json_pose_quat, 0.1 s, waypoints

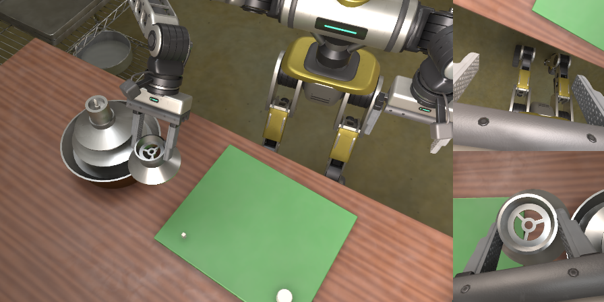R 541 -277 1086, 57 -2 -82, -4 -100 0, 61. L 382 168 1139, 0 0 -100, 0 -100 0, 110. Base. Camera 893 12 1745, -51 -19 -84, -35 94 0
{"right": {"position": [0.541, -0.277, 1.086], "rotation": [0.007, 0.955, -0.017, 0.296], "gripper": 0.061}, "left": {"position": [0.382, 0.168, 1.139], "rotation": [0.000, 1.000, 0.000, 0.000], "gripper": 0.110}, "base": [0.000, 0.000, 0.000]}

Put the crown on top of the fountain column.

{"right": {"position": [0.508, -0.354, 1.135], "rotation": [0.009, 0.955, -0.021, 0.297], "gripper": 0.052}}
